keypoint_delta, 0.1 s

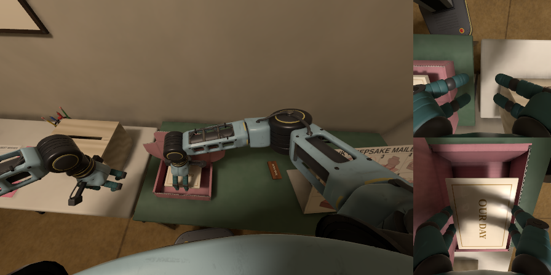R -91 604 236, 0 100 0, -7 0 -100, 94, tips 18 -55 132, 19 55 132, -19 55 132, -19 -55 132. L -332 531 171, 0 100 0, -100 0 6, 36, tips 19 26 110, 19 -26 111, -19 -26 110, -19 26 110. Base. Head -8 55. Camera 703, 0 82 57, 100 0 0

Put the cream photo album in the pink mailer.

R500516500499500486501500516t500520502i500468501m500468501r500532501 L500500500t500500500i500500500m500500500r500500500 B500500500 E500500
